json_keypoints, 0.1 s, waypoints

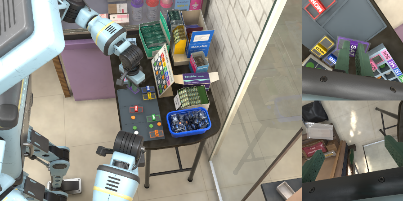R 400 -164 949, 0 0 -100, 0 100 0, 110. L 420 294 765, 1 0 -100, -65 76 -1, 12. Base. Camera 415 -580 2066, 5 52 -85, 100 -6 2
{"right": {"points": [399.8, -164.0, 1069.2, 399.8, -229.0, 949.2, 399.8, -99.0, 949.2]}, "left": {"points": [418.7, 293.7, 884.7, 409.1, 305.8, 764.6, 430.1, 281.4, 764.8]}, "base": [0.0, 0.0, 0.000]}

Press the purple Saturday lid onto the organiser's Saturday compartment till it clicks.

{"right": {"points": [399.8, -163.9, 1069.4, 399.8, -228.9, 949.3, 399.9, -98.9, 949.4]}, "left": {"points": [419.1, 309.3, 884.7, 414.2, 322.0, 764.6, 425.7, 295.9, 764.8]}, "base": [0.3, -0.5, 0.000]}
